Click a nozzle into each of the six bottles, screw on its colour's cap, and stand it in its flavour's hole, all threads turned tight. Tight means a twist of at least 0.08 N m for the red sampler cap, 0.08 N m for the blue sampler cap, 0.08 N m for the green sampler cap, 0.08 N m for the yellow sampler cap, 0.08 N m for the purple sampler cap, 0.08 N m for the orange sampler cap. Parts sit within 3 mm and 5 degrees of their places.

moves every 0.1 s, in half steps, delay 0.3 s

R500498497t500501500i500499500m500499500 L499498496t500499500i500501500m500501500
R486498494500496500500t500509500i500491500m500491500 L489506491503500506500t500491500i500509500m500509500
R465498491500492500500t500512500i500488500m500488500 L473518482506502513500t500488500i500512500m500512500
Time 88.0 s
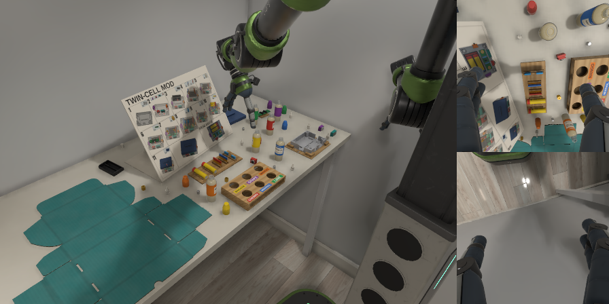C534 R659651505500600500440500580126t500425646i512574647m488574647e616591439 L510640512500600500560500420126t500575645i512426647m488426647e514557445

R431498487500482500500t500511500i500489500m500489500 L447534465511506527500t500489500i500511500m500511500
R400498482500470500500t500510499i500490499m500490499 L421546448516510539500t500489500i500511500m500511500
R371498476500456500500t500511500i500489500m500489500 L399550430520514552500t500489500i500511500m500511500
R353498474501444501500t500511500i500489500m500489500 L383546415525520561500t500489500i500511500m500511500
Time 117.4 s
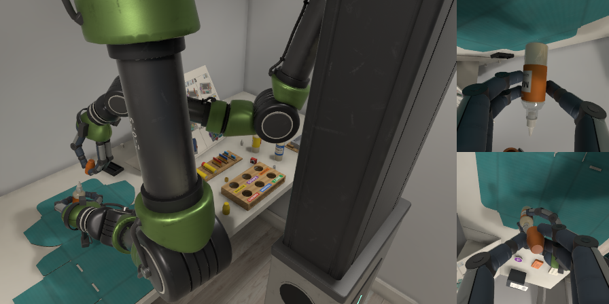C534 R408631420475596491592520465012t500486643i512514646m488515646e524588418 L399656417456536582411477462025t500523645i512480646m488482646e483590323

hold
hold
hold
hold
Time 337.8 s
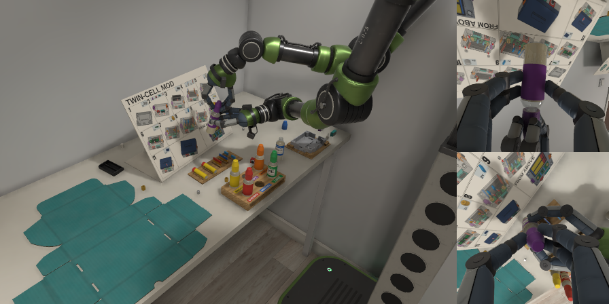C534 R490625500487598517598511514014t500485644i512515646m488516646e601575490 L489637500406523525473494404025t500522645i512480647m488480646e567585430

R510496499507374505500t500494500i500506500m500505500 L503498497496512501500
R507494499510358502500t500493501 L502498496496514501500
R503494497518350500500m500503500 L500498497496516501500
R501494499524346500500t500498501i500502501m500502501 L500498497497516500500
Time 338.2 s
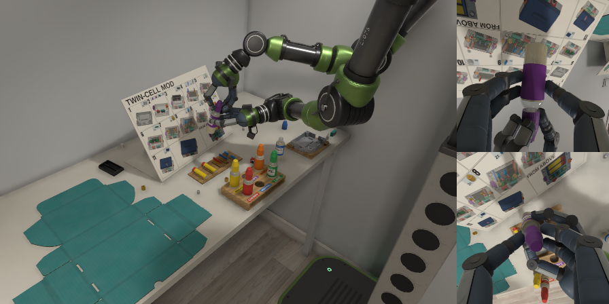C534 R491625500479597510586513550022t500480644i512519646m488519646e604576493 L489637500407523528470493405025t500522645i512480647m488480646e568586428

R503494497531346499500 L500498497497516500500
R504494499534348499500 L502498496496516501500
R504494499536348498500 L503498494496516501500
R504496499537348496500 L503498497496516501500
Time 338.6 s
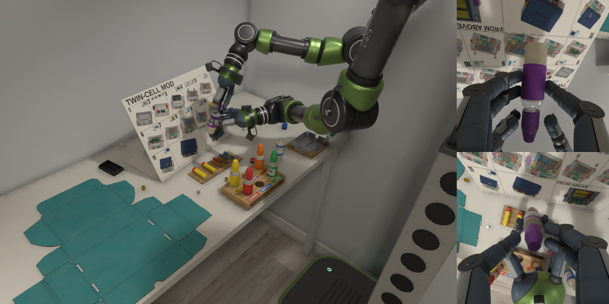C534 R491625500475597503526504596031t500475645i512523646m488523646e597571498 L489637500409524535462491408025t500522645i512480647m488480646e569587424

R506496500537348496500 L503498497496516501500
R506496500537350496500 L501498499497516500500
R506496500537350496500 L501498499496516501500
R506496500538350498500 L503498497496516501500
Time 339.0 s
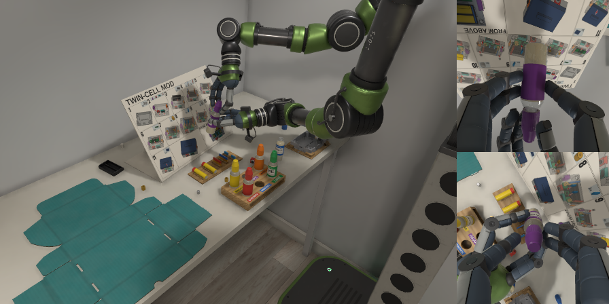C534 R491625500474597502449485585031t500475645i512524647m488524647e584560500 L489637500412525542455489412025t500522645i512480647m488480646e570587419

R504496499540350496500 L503498497496516501500
R503496500541350498500 L502496496497516500500
R503494500541350498500 L503496497497516500500
R503496500541350498500 L501498499497516500500
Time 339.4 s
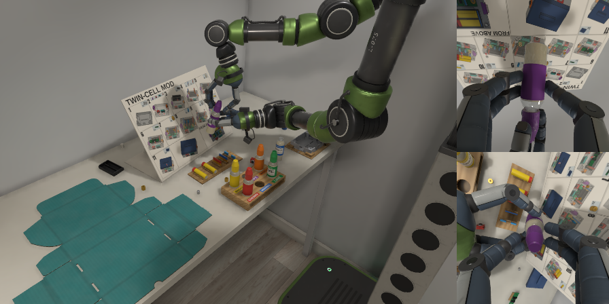C534 R491625501474596500405474519031t500475645i512524647m488524647e575551496 L489637500416525548448487416025t500522645i512480647m488480646e571588415

R504496502541350498500 L501498499496516501500
R503496503541350498500 L501498499496516501500
R504496502541350498500 L501496499496516501500
R504498502543350499500 L503498497494516500500
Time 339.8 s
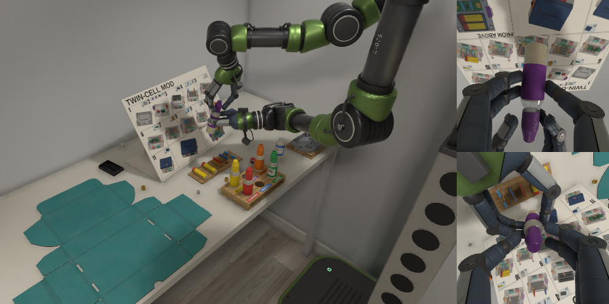C534 R491624501474597500422479441031t500475645i512524647m488524647e577554490 L489637500421527555440485421025t500522645i512480647m488480646e573588411

R503498500543350499500 L503498497494516500500
R503498500541350501500 L501498499496516501500
R503496500541350501500 L501498499496516501500
R503496500540352502500 L501498499496516501500
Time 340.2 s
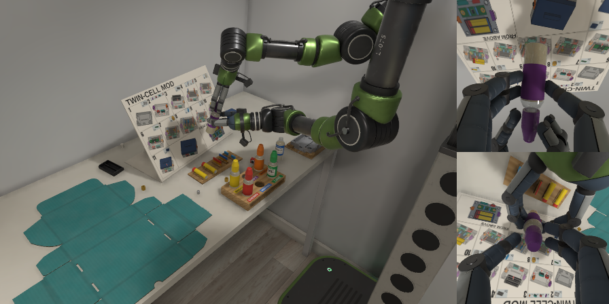C534 R491624501475597499489496401031t500475645i512524647m488524647e587565487 L489637500426528561434483427025t500522645i512480647m488480646e574588408

R503496500538362503500 L501496499497514500500
R501496499535374503500 L501498499497512500500
R501496501528398504500 L501498499497510500500
R500496500521422502500 L501498499499508501500
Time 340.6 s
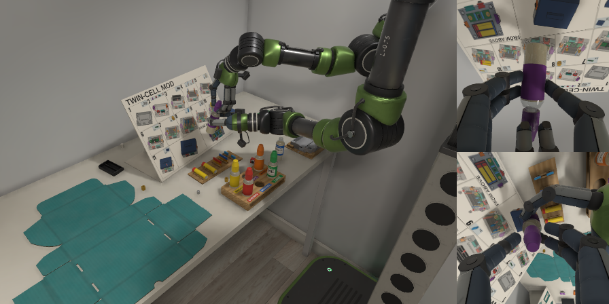C534 R491624500476597499563515424031t500475645i512524647m488524647e600574488 L489637500431529566428481433025t500522645i512480647m488480646e575588405

R501496501513452502500
hold
R503498500
hold
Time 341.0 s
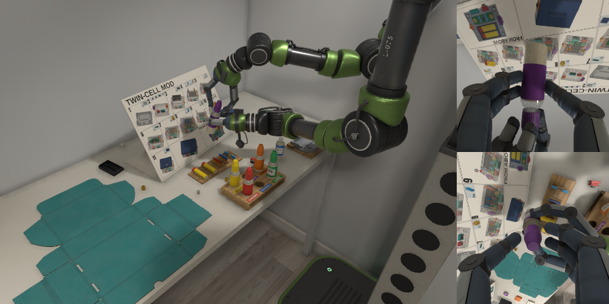C534 R491624500475597500592523469031t500475645i512524647m488524647e607578490 L488637500435530569425481437025t500522645i512480647m488480646e576588403

hold
hold
Rt500504500i500495500m500495500 Lt500482493i500517494m500513496
R501500501500504500500t500510500 Lt500480492i500518493m500514495
Rt500505500i500494500m500494500 Li500519493m500515495
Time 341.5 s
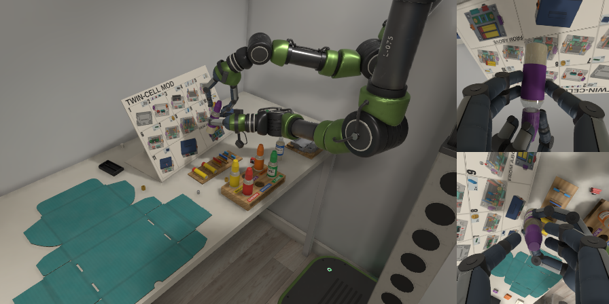C534 R490624500475597500594524477031t500475645i512524647m488524647e607578491 L488637500435530570424481438025t500522645i512480647m488480646e577588403

R500498500499506501500t500505500i500494500m500494500
R501498499499506501500t500504500i500494500m500494500
R503498500497508500500t500505499i500496499m500497499
R503498500494518500500t500511495i500492496m500493496 L503498500500498500500
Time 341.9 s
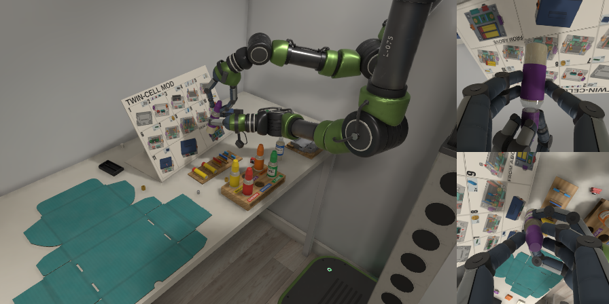C534 R490624500475597501594524475019t500482645i512519647m488518647e607578491 L488637500435530570424481438024t500521645i512480647m488480646e577588403

R503498500490536501500t500514494i500489495m500491496 L503498500500496500500
R503498500484566501500t500512495i500490496m500492497 L504498502501492499500
R503498500476594500500t500512495i500489496m500492497 L504500502503490500500
R504498502469620501500 L504498502504488499500
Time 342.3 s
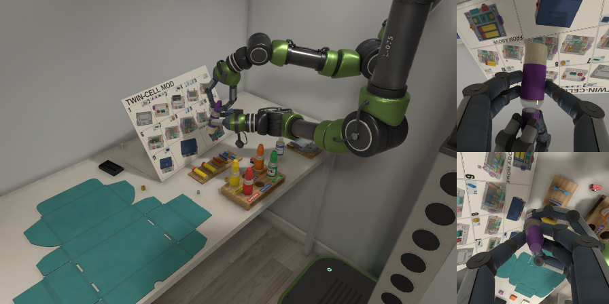C534 R490624500475597500592524469014t500485645i512516647m488515646e607578491 L488637500435530570424481437024t500521645i512480647m488480646e577588403

R503498503466638501500t500514494i500487495m500490496 L503498500503486500500
R503498503464648502500t500516492i500486494m500488495 L504498502503484500500
R503496503463652501500t500518492i500484494m500487495 L504498502503484500500
R504496502463654501500t500517492i500484493 L503498503504484499500
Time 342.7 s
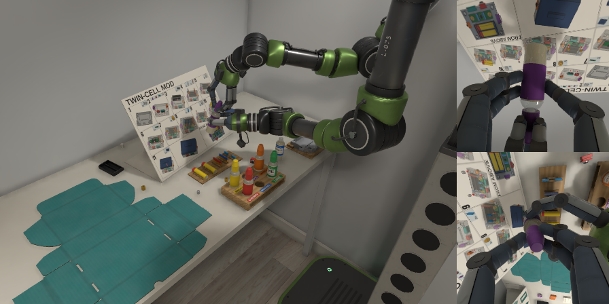C534 R490624500476597499567516428013t500485644i512516646m488514646e603576489 L489637500431529567428482433024t500521645i512480647m488480646e576588404

R506496503462654499500 L503498503504484499500
R507498502462654499500 L504500502503484500500
R507498502462652499500 L506500503504484502500
R508496500460652498500 L506498503504484502500
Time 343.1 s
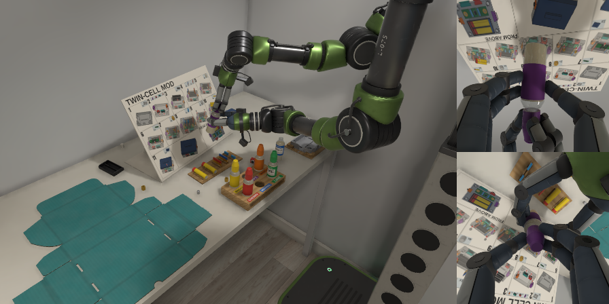C534 R490625501474597499495498400012t500486644i512516646m488513645e592569487 L489637500426528561434483427024t500522645i512480646m488480646e574588407

R509496498460652498500 L506498503504484502500
R509496498459652497500 L506498503503484500500
R509496498458652498500 L506498503503484500500
R507496496458652498500 L504498502503484500500
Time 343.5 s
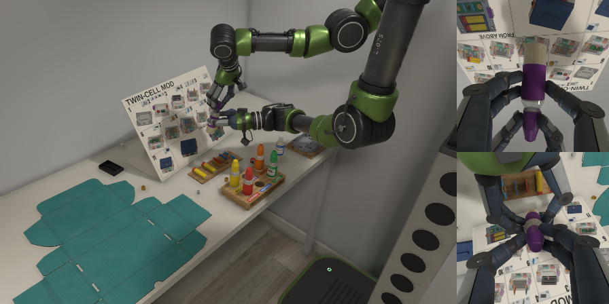C534 R490625501473596501425479437012t500486644i512516646m488513645e580557488 L489637500421527555440485421024t500522645i512480646m488480646e573588410

R507496496456652499500t500515494i500486495m500490497 L506498500503484500500
R506496495459652499500t500511496i500489496m500493498 L504498502503484500500
R506496497457652501500 L504498502503484500500
R504496496457652501500 L504498502504484502500
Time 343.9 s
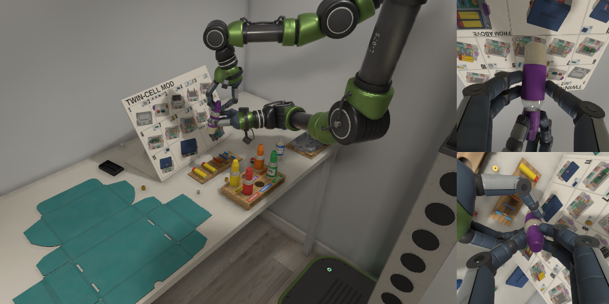C534 R491625501474596501405474514012t500486644i512516646m488513645e574550494 L489637500417526549447487416024t500522645i512480646m488480646e572588413

R504496496457652501500t500512495 L504498502504484502500
R504496496457652501500 L504498502504484502500
R504498496457650501500 L504498502503484500500
R503496497459650502500 L504498502504484499500
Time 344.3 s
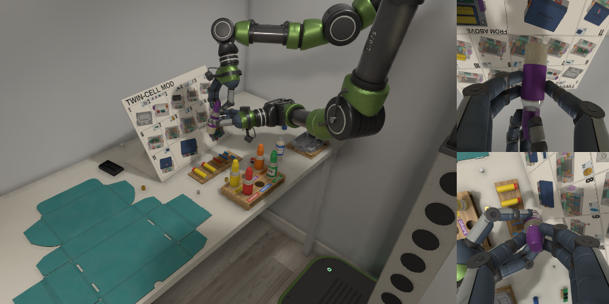C534 R491625500474597502446484583013t500485644i512516646m488514646e579556499 L489637500413525542454489412024t500522645i512480646m488480646e571588417

R502498496459652502500 L503500500503484500500
R502496496457652504500t500514494i500487495m500491496 L503498500506484500500
R500496497459650505500t500513495i500488496m500492497 L503500500506484500500
R501496499462640505500t500515493i500487495m500490496 L503498500506484500500
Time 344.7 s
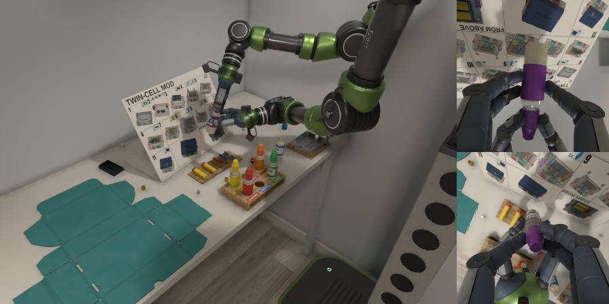C534 R491625500476597502523503597013t500485644i512516646m488514646e592568500 L489637500410524535461490408024t500522645i512480646m488480646e569587422

R500496500466626504500t500517492i500486494m500488495 L501498501503486500500
R499496499474602504500t500518492i500486494m500486494 L503498500503488500500
R499496499480578505500
R499496499489550502500t500517492 L500500500
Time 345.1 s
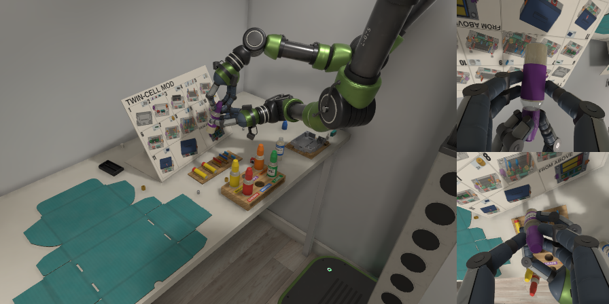C534 R491625500476597501584520551012t500485644i512515646m488515646e603576496 L489637500407523528469493405024t500522645i512480646m488480646e568586427

L501500499501496499500
Ri500488495m500483493
L503498500500498500500
hold
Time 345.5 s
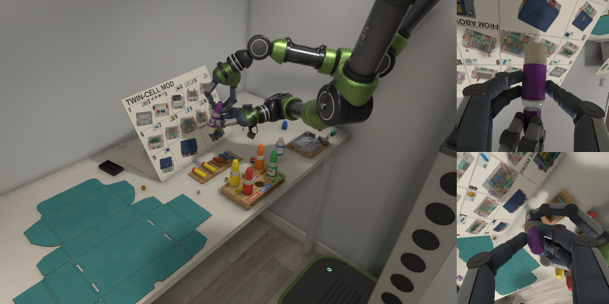C534 R490625500475597500596525511011t500487644i512513645m488517646e607578493 L489637500406523525473494404024t500522645i512481646m488481646e568586429

hold
L503500500499500501500t500484494i500513495m500510497
Lt500494498i500505499m500503499
L501500499496500501500t500501500i500499500m500499500
L509496498t500502500i500498500m500498500
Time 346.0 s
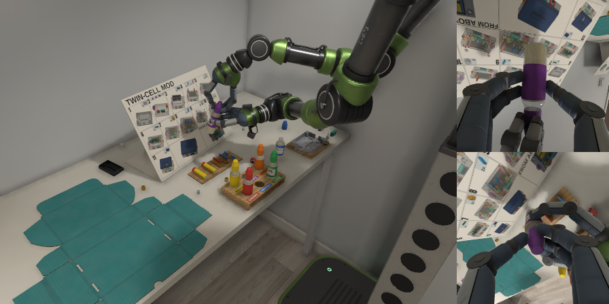C534 R490625500475597501597525508011t500487644i512513645m488517646e607578493 L489637500406523525473494404024t500523645i512481646m488481646e568585430

R501496499499502501500 L542488489t500502500i500496500m500496500
R503498500499504501500t500513494i500491496m500483493 L579478480t500503500i500496500m500495500
R504498499t500509497i500494498m500486495 L612472472503500500500t500509499i500489500m500489500
R504498499500504500500 L619468465504498499500t500508500
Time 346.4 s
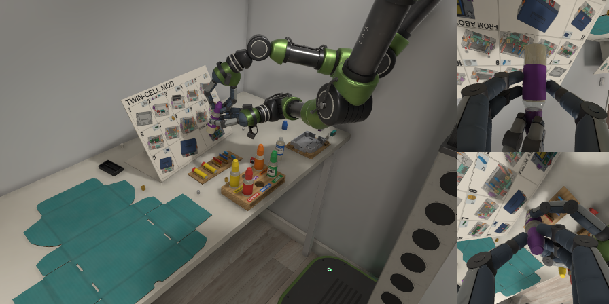C534 R490625500475597501597525508011t500487644i512513645m488517646e607578493 L489637500406523524473492404029t500526646i512479646m488480646e567585430

R504498499t500510496 L589470458i500492501m500492501
R504496499500498500500m500487495 L547470447503494497500
R504478496501488499500 L509468427502492496500
R509460489503476497500 L489462407502488493500i500499500
